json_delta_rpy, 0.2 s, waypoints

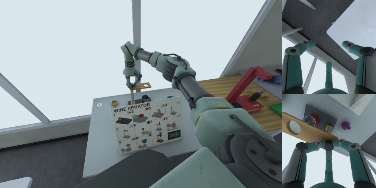R 644 -272 214, 0 0 -100, 31 95 0, 22, tips 0 -19 144, 16 9 144, -16 9 144. L 492 502 277, 1 -1 -100, -84 55 -1, 81, tips 0 48 146, 42 -24 147, -42 -25 147. Base. Head -29 44. Camera 100 -39 690, 63 -36 -69, -49 -87 0

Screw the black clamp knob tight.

{"right": {"position": {"x": 0.3, "y": -0.2, "z": 0.7}, "rotation": {"roll": -0.1, "pitch": 0.0, "yaw": -33.5}, "grip": 0.05, "thumb": {"thumb_x": 0.0, "thumb_y": 26.2, "thumb_z": -16.6}, "index": {"index_x": -32.3, "index_y": -18.5, "index_z": -26.8}, "middle": {"middle_x": 32.8, "middle_y": -18.6, "middle_z": -27.0}}, "left": {"position": {"x": -0.3, "y": 0.0, "z": 0.2}, "grip": 0.58, "thumb": {"thumb_x": 0.0, "thumb_y": 0.2, "thumb_z": 0.0}, "index": {"index_x": -0.3, "index_y": 0.3, "index_z": 0.0}, "middle": {"middle_x": -0.2, "middle_y": 0.0, "middle_z": 0.0}}, "base": {"forward": -0.1, "left": 0.0, "turn_left": 0.0}, "head": {"pan": 0.2, "tilt": 0.0}}
